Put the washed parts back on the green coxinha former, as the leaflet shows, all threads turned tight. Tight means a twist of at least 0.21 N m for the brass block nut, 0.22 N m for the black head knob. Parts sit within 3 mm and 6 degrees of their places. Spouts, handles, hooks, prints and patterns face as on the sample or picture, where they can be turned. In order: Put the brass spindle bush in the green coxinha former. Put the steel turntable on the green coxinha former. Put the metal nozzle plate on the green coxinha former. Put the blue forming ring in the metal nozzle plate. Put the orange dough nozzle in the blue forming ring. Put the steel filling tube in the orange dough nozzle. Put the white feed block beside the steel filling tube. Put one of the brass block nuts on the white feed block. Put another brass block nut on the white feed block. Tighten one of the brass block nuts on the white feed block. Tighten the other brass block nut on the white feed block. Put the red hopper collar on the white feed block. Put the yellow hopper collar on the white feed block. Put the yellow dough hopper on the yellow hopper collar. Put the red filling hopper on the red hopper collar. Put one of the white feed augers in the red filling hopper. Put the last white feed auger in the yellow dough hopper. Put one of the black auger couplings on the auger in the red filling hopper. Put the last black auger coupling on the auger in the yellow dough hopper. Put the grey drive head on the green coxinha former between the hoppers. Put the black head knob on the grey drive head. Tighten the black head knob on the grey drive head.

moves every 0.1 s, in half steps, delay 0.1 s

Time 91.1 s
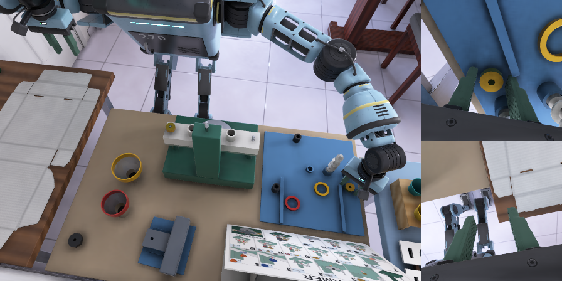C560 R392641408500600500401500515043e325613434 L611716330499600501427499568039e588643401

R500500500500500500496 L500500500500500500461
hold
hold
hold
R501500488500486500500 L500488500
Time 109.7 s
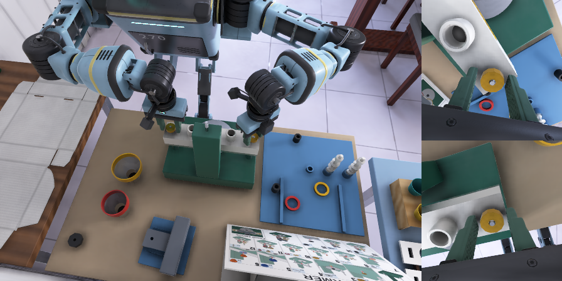C560 R467675362501600499400501509039e394623387 L529674353500600500575500566039e589631400

R500502500500394500500 L500502500500394500500
R500500500500394500500e500502500 L500500500500392500500e503494501
R500500500500394500500 L500498500500392500500
R500500500500394500500 L500498500500394500500
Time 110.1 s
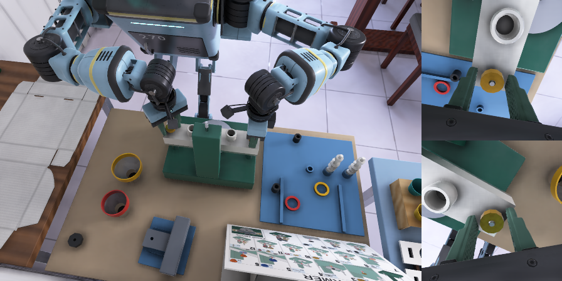C560 R467675362501600499423500436039e394625386 L529675353501600501506499600039e589631400

R500500500500394500500e502504499 L500500500500394500500
R500500500498392501500 L502502499500394500500
R500498500498392501500 L500500500500394500500e500494500
R500500500500394500500 L500500500500394500500
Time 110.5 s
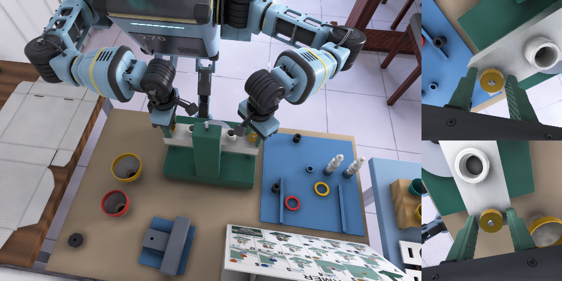C560 R467675362500600499491499400039e394626386 L529675353501600501434500575039e589631400

R500500500500394500500e500500500 L500500500498394501500
R500502500500394500500 L500500500498394501500
R500500500500394500500 L500498500501394502500
R500500500500394500500e500502500 L500500500501394502500e500496500
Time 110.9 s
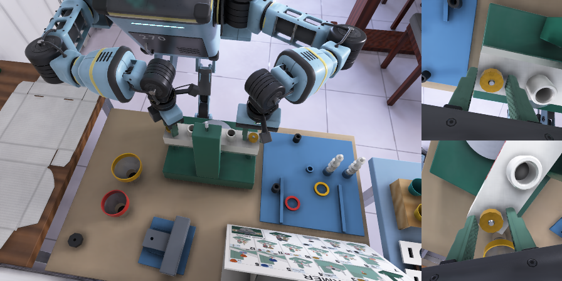C560 R467675362501600499564499423039e394626386 L529674353501600500400501507039e589630400

R500500500498394501500 L500500500500394500500
R500500500498394501500 L500500500500394500500
R500500500500394500500e502504499 L500500500500394500500
R500500500500394500500 L500500500500392500500
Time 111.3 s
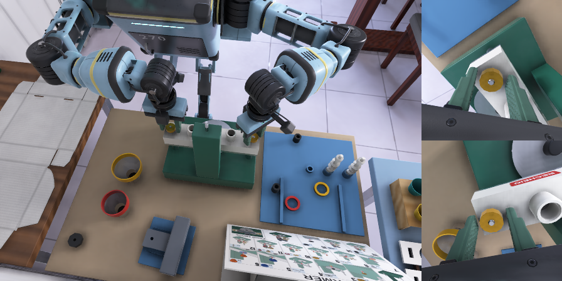C560 R467675362500600499600500491039e394627386 L529674353500600501425501434039e589630400

R500500500500396500500e498500501 L500500500500396500500e503494501
R500500500500428500500 L500500500500430500500
R500500500500470500500 L500500500500470500500
hold
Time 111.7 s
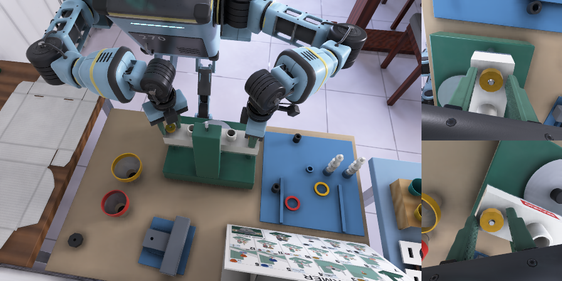C560 R467675362500600499587500550039e394627386 L529674353501600501476501403039e589629400

hold
R500500500500500500461 L500500500498502501461
hold
L500500500500500500500
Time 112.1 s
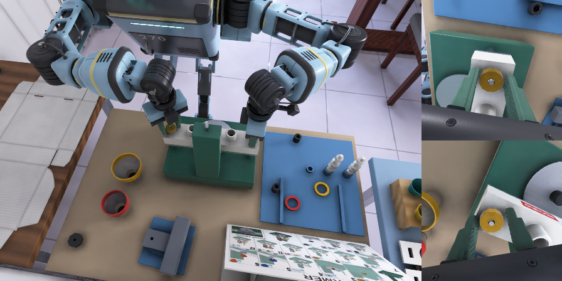C560 R467675362500600499586500550031e394628386 L529674353500600500476500403029e589629400

hold
R500500500500504500500 L500500500500502500500
R500500500500536500500 L500500500500536500500
R500500500500578500500 L500500500500578500500
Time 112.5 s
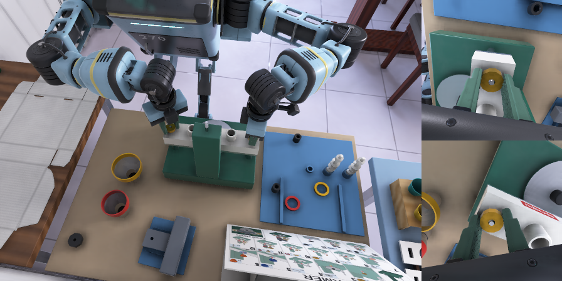C560 R467675362500600499588500547029e394628386 L529674354500600500473501404027e589629401

R500500500500600500500e498494501 L500500500500600500500
R500500500500606500500 L500500500500604500500
R500500500500606500500 L500500500500606500500e500498500
R502500499500606500500 L500500500500606500500
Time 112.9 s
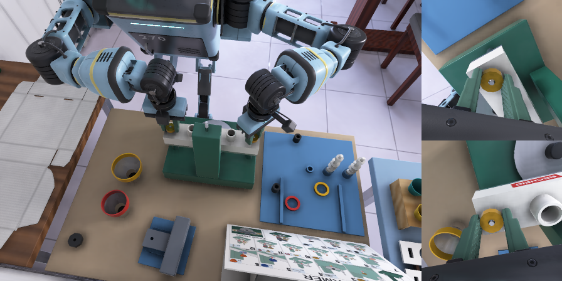C560 R467675362500600499597499476029e394627386 L529675354500600500416500445027e589630401

R502500499500606500500 L500500500499606498500
R502500499499606498500e500496500 L500500500499608498500
R502500499499606498500 L500500500499608498500
R502500499499608498500e498492501 L500500500499606498500e500494500
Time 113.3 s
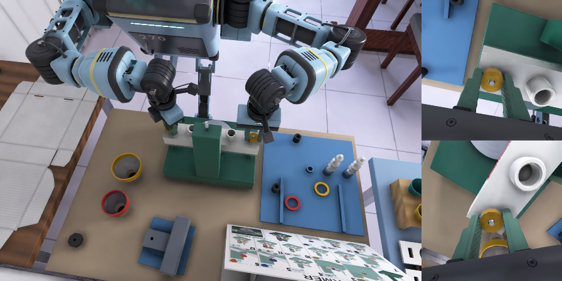C560 R467675362500600499552499415029e394627386 L529675354500600500402500521027e589631401

R502500499500608500500 L500500500499606498500
R502500499500606500500 L500500500499606498500
R502500499499606498500e498492501 L500500500499606498500
R502500499499606498500 L500500500499606498500
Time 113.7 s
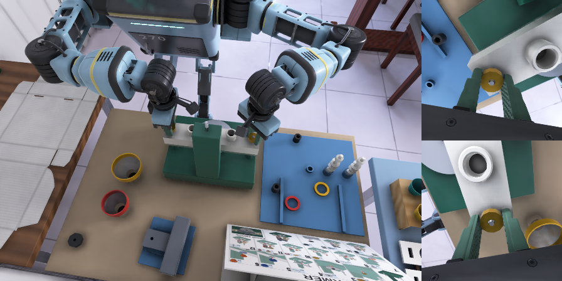C560 R467675362500600499477499403029e394626386 L529675354500600501445499584027e589631401

R502500499499606498500 L500500500499608498500
R502500499499606498500 L500500500499608498500
R502500499499608498500e496494502 L500500500499606498500e499500498
R502500499501608497500 L500500500499606498500
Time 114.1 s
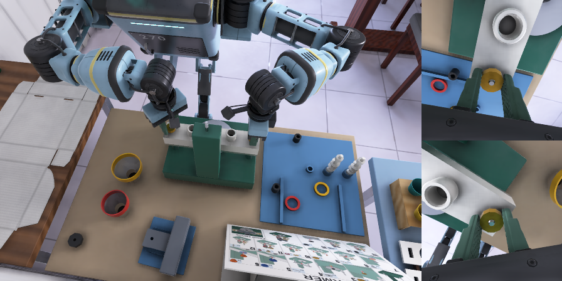C560 R467675362500600499415500448029e394625386 L529675354500600501521499598027e589632400

R502500499502606499500 L500500500500606500500
R502500499500606500500e500492500 L500500500500606500500e501498502
R502500499499606498500 L500500500500606500500
R502500499499606498500 L500500500500606500500
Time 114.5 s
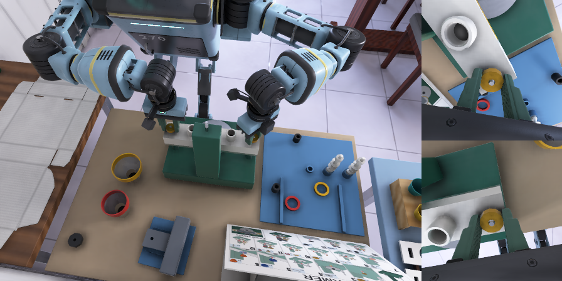C560 R467675362500600499403500523029e394624387 L529675354500600501584499555027e589632400

R502500499500606500500e503490501 L499500498500608500500
R502500499500604500500 L500500500500604500500
R502500499499572498500 L500500500500572500500
R502500499499530498500 L500500500500530500500
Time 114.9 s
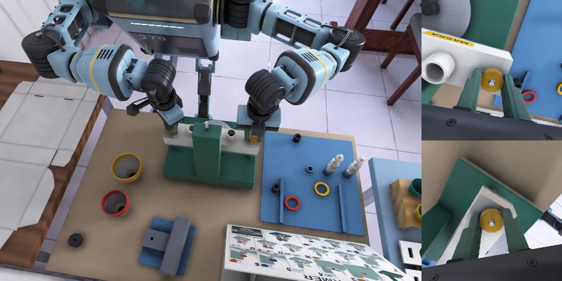C560 R467675362500600499445501583029e394622387 L529675354500600501598500483027e589632400

hold
hold
R502500499500500500510 L499500498500500500512
hold
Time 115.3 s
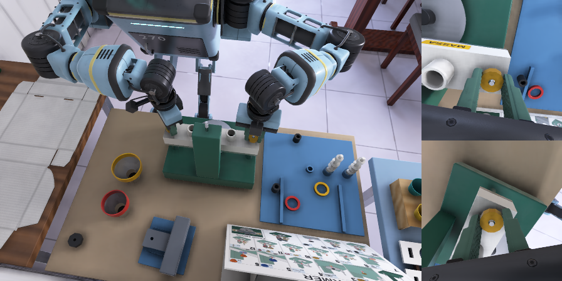C560 R467675362500600499450501587029e394622387 L529675354500600501597500476028e589632400

hold
hold
R497500499499482498500 L501500502500484500500e501490502
R497500499500442500500 L501500502500444500500
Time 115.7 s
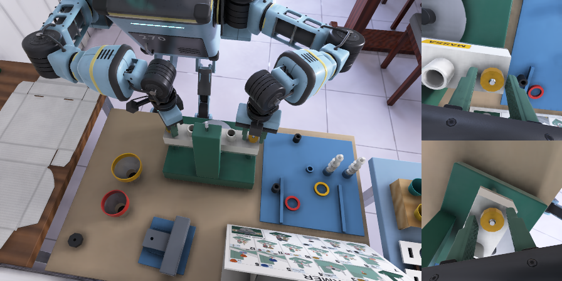C560 R467675362500600499449501586039e394622387 L529675353500600501597500478039e589632400

R500500500500410500500e502502499 L500500500500408500500
R503500501500396500500 L500500500500394500500
R500500500500394500500 L500500500500394500500
R498500501500394500500e502504499 L500500500500394500500
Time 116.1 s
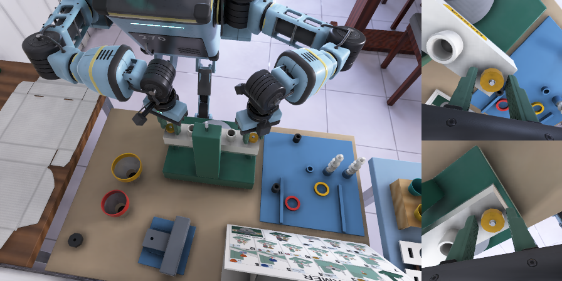C560 R467675362501600499407501538039e394623387 L529675354500600501591500542039e589631400

R500500500498394501500 L500500500500394500500
R500500500498394501500 L500500500500394500500
R501504502500394500500 L500502500500394500500
R500500500500392500500e499504498 L500500500500394500500
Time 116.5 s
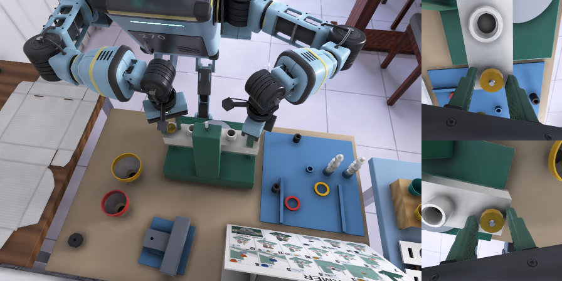C560 R467675362501600499408500461039e394624387 L529675354500600501535499594039e589631400

R499500498500392500500 L500500500500394500500e499498498
R500498500500394500500 L500498500500394500500
R500496500498394501500 L499496498498394501500
R500504500498394501500 L500504500500394500500e500496500
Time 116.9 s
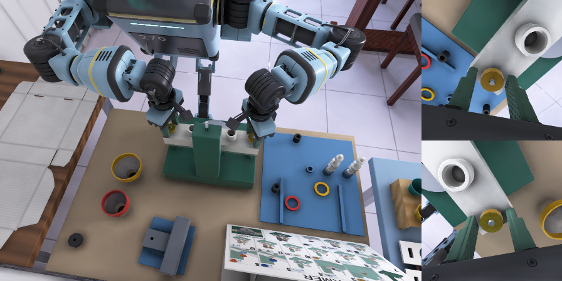C560 R467675362501600499462499407039e394625386 L529674353501600500459500591039e589631400

R502500499500394500500 L502500499500394500500
R500500500500394500500e500500500 L500500500500394500500
R498500501500394500500 L500500500501392502500
R500500500498394501500 L500500500499392503500
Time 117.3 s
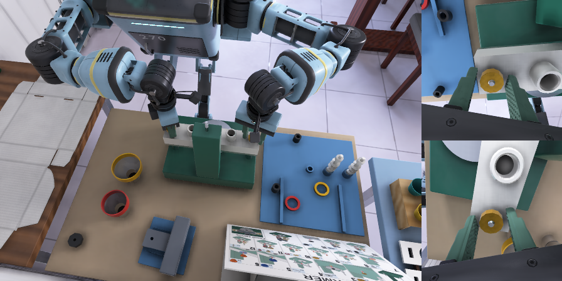C560 R467675362501600499539499408039e394627386 L529675353501600501407501535039e589630400

R500500500498394501500e500502500 L500500500500394500500e504496503
R500500500500394500500 L500500500500394500500
R500500500500394500500 L500498500500394500500
R500502500500394500500e500498500 L500500500500394500500
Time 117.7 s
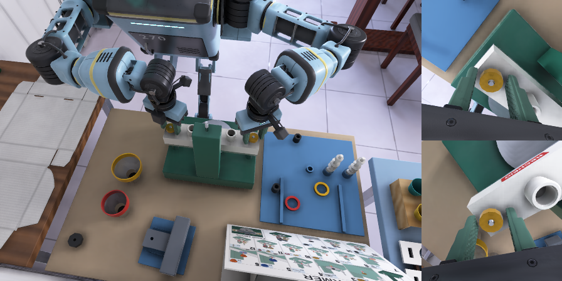C560 R467675362501600499593499462039e394627386 L529675353500600500409501459039e589630400

R500500500500392500500 L500500500500394500500
R500498500500394500500 L500500500500394500500e504494503
R500500500500410500500 L500500500500410500500
R500500500499450498500 L500500500500450500500
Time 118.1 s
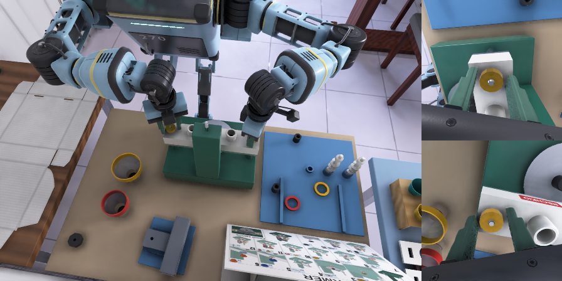C560 R467675362500600499593500538039e394628386 L529675353501600501464501407039e589630400

hold
hold
hold
R500500500498500501461 L500500500498500501461
hold
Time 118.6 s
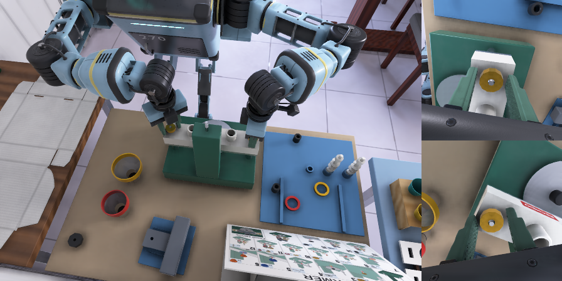C560 R467675362501600499587499550039e394628386 L529675353501600501476501403039e589630400

L500500500500500500500
hold
R500500500500516500500 L500500500500516500500
R500500500502556499500e500494500 L500500500500556500500
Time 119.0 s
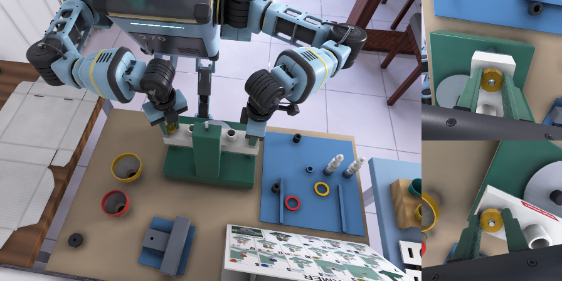C560 R467675362501600498587500550029e394628386 L529675354501600500477501403027e589630401

R500500500502592499500 L500500500500590500500
R500500500502604499500 L500500500500604500500e500498500
R500500500500606500500 L500500500500606500500
R500500500500606500500 L500500500500606500500
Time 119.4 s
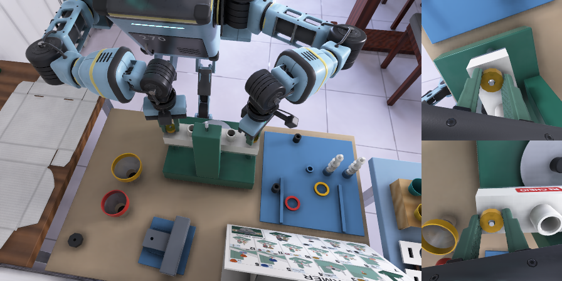C560 R467675362501600499600499496029e394627386 L529675354500600500428500430027e589630401

R502500499500606500500e503496501 L500500500499608498500
R502500499502606499500 L500500500499608498500
R502500499502608499500 L499500498499606498500
R502500499500608500500e498494501 L500500500499606498500
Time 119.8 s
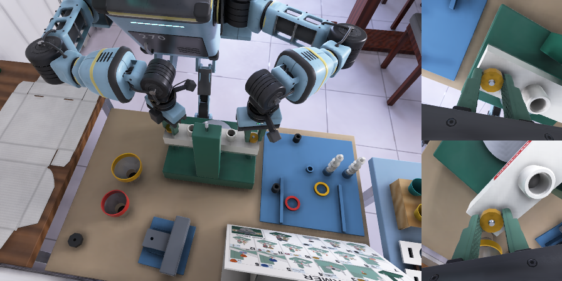C560 R467675362500600499568499427029e394627386 L529675354500600500400500502027e589630401

R502500499500606500500 L500500500499606498500e499502498
R502500499500606500500 L500500500499606498500
R502500499500606500500 L499500498499608498500
R502500499500606500500e500494500 L499500498499608498500e497498499
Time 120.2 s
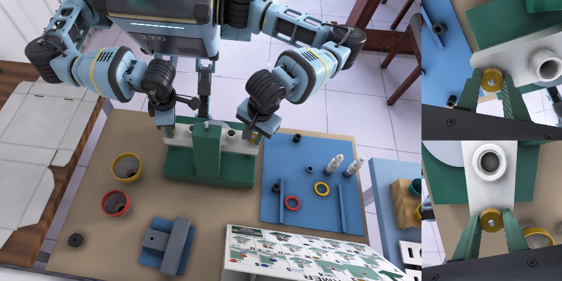C560 R467675362500600499496499400029e394626386 L529675354500600500430499571027e589631401

R502500499499606498500 L500500500499606498500
R502500499499606498500 L500500500499606498500
R502500499500608500500e503494501 L500500500499606498500
R502500499500608500500 L500500500497606499500
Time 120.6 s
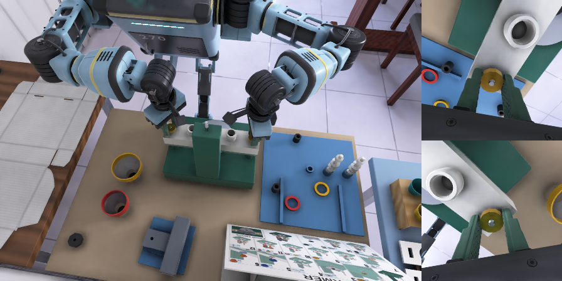C560 R467675362500600499427499432029e394625386 L529675354500600501501499600027e589631400

R502500499499606498500 L499500498498606501500
R502500499499606498500e500492500 L499500498500608500500
R502500499499606498500 L500500500500608500500e499500498
R502500499499606498500 L500500500500606500500
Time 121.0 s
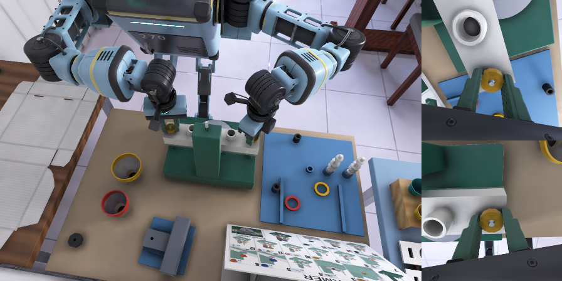C560 R467675362500600499400500504029e394624387 L529675354500600501572499570027e589632400

R502500499499606498500 L500500500500606500500
R502500499499606498500e500490500 L500500500500606500500e501496502
R501500497499590498500 L499500498500590500500
R501500497499552498500 L499500498500550500500
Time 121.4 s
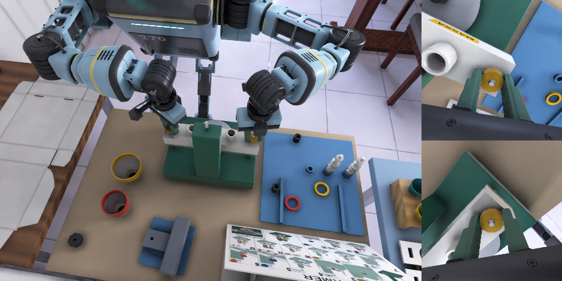C560 R467675362500600499432501573029e394623387 L529675354500600501600500499027e589632400

hold
hold
R502500499499498498510 L500500500500500500512
hold
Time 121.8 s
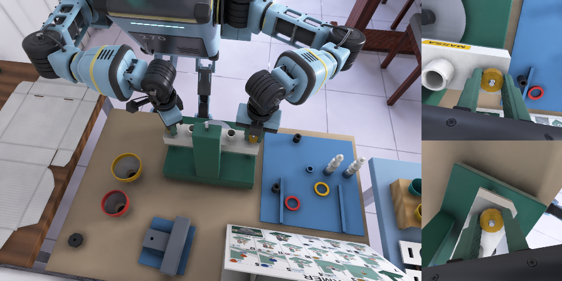C560 R467675362500600499451501587029e394622387 L529675354500600501597500477027e589631400

hold
R498500501500500500500
R498500501500498500500 L500500500500496500500
R500500500500464500500 L500500500500464500500
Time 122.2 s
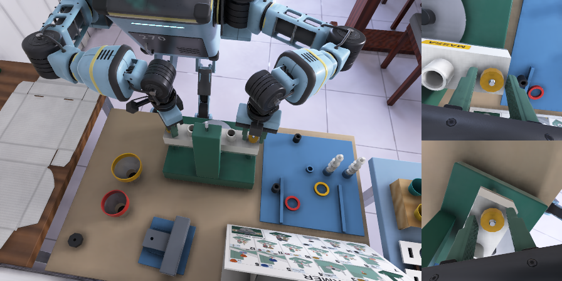C560 R467675362501600499450501587039e394622387 L529675353500600501597500476039e589631400

R500500500500422500500 L500500500500424500500
R500500500500400500500e502502499 L500500500500400500500
R500502500500394500500 L500500500500394500500
R500500500498394501500 L500500500500394500500
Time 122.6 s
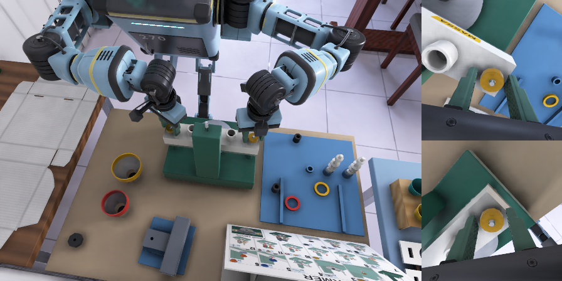C560 R467675362501600499416501555039e394623387 L529675353500600501597500523039e589632400

R500500500500394500500e502506499 L500502500500394500500e504496503
R500500500500394500500 L500500500500394500500
R500500500500394500500 L502500499500394500500
R500500500498394501500e502504499 L500500500500394500500
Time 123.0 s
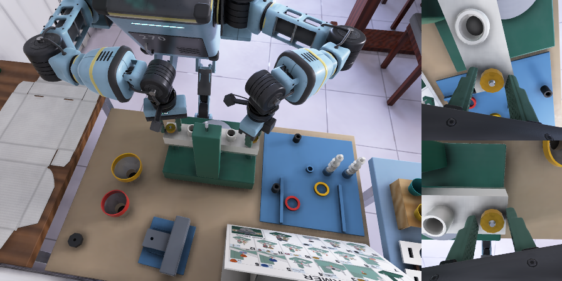C560 R467676362501600499402501480039e394625386 L529675353500600500553500585039e589631400

R500500500498394501500 L500500500500394500500
R500500500500394500500e500500500 L500500500500394500500e500494500
R500500500500394500500 L500500500500392500500
R499500498498394501500 L500500500501392502500
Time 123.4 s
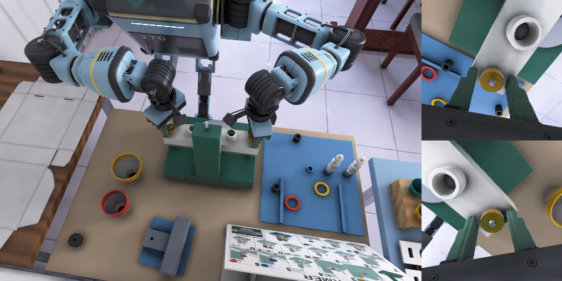C560 R467676362501600499445499417039e394626386 L529675353501600500478500597039e589631400

R500500500498392501500e502502499 L500500500501394502500
R500500500500392500500 L500500500500394500500e500494500
R500500500500394500500 L500500500500394500500
R500500500500394500500 L500500500500394500500
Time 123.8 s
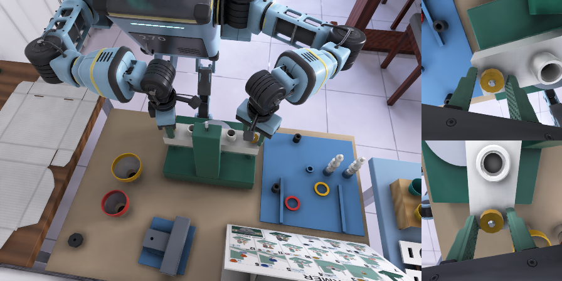C560 R467676362501600499521499402039e394626386 L529675353500600501415500553039e589631400

R500500500498394501500e500498500 L500500500500394500500
R500500500498394501500 L500500500500394500500
R500500500500396500500 L500500500500394500500e500494500
R500500500500428500500 L500500500500394500500
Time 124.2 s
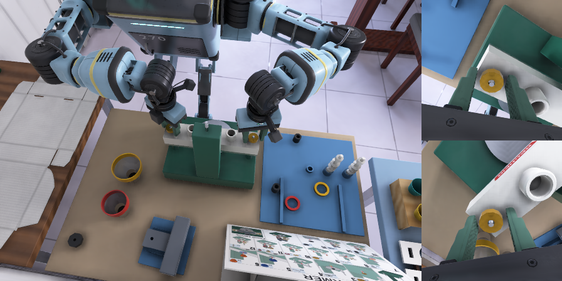C560 R467675362501600498584498445039e394627386 L529675353501600501403501477039e589631400

L500498500498394501500
L501500502498394501500
R500500500500500500500 L500500500500396500500e504496503
L500500500501428502500
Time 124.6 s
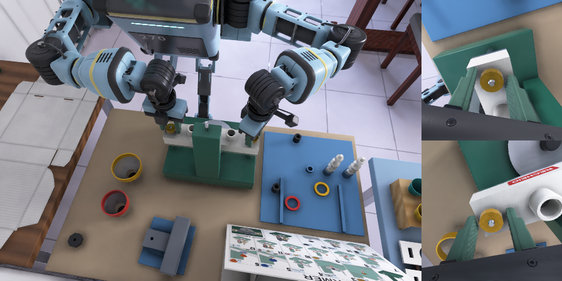C560 R467675362501600499597499474039e394627386 L529675354501600500447501415039e589630401

L500500500500470500500
L500500500500494500500
hold
R500500500500500500461 L500500500500502500461
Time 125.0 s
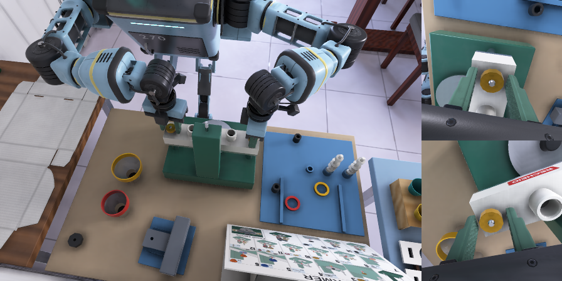C560 R467675362501600499597499474039e394627386 L529675354501600501477501403039e589630401

hold
L500500500500500500500
hold
hold
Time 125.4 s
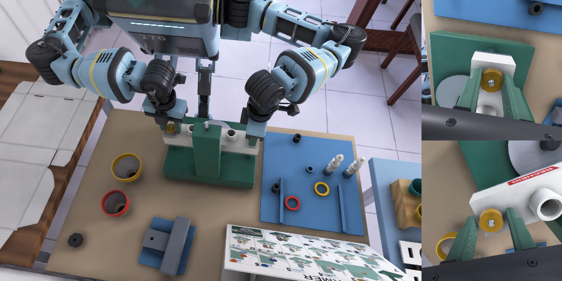C560 R467675362501600499597499474039e394627386 L529675354501600501477501403027e589630401

hold
hold
hold
R502500499500504500500 L500500500500504500500
R502500499500536500500 L500500500500536500500
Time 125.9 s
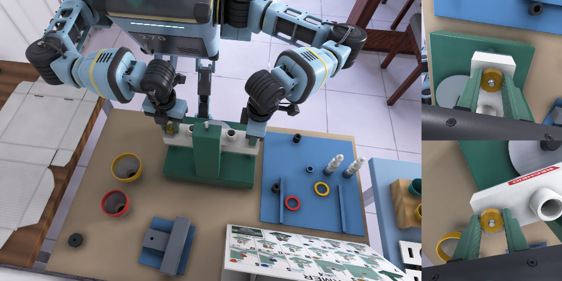C560 R467675362501600499597499474029e394627386 L529675354501600501476501403027e589630401

R502500499500576500500 L500500500500576500500
R502500499500600500500e498496501 L500500500500600500500
R502500499500606500500 L500500500500606500500e500498500
R502500499500608500500 L500500500500606500500
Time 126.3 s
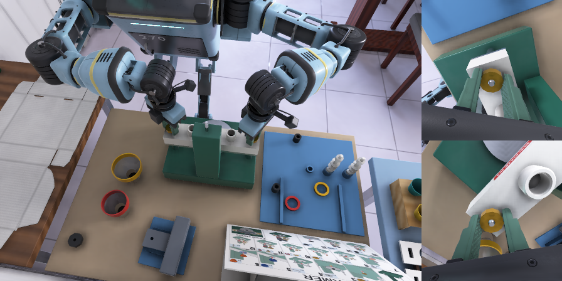C560 R467675362501600498568499427029e394627386 L529675353500600500428501430027e589631401

R502500499500608500500 L500500500500606500500
R502500499500608500500 L500500500500606500500
R502500499500608500500e500494500 L500500500499606498500e498496501
R502500499499608498500 L500500500499606498500
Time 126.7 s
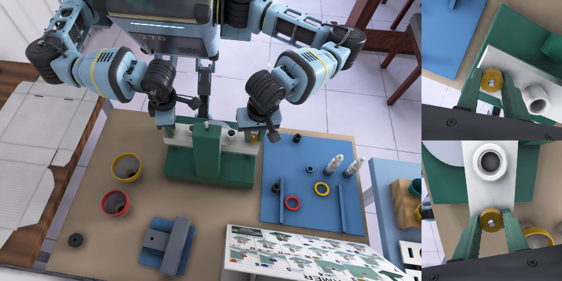C560 R467676362500600498497498400029e394627386 L529675353500600501400500501027e589631401

R502500499499608498500 L500500500499606498500
R502500499499608498500e500496500 L500500500499608498500
R502500499500608500500 L500500500499608498500
R502500499499608498500e500494500 L500500500499606498500e500500500
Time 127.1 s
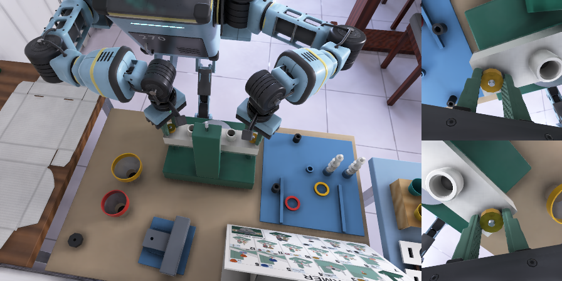C560 R467676362500600499427499432029e394626386 L529675353500600501430500572027e589631401

R502500499499608498500 L500500500499606498500
R502500499499608498500e498494501 L500500500499606498500
R502500499501606497500 L500500500499606498500
R502500499501606497500e498492501 L500500500497606499500e501496502
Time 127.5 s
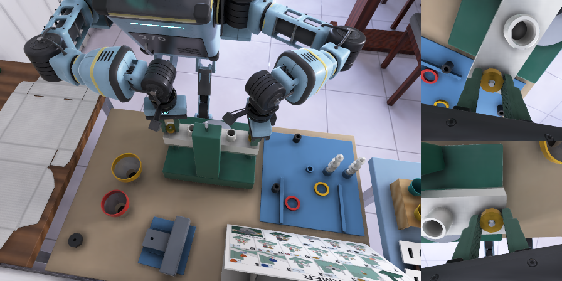C560 R467676362500600499400500504029e394625386 L529675354500600501501499600027e589631400

R502500499499604498500 L500500500498606501500
R502500499500584500500 L500500500500584500500
R502500499500556500500 L500500500500556500500
R502500499499540498500 L500500500500540500500
